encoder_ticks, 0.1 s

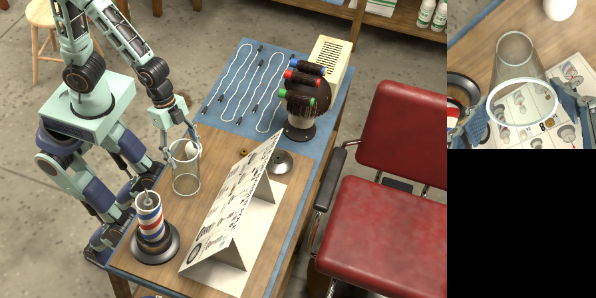R joints -6 -3 -20 132 -7 30 13, 422 -114 183, 34 -13 -93, 37 93 0, 89. Torso joints 303. Base. Camera 900 -1014 1446, -23 59 -77, 93 38 1
1984,2010,1824,3554,1969,2387,2192,89,303,0,0,2048

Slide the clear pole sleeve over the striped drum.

1985,1973,1829,3517,1960,2459,2195,85,303,0,0,2048
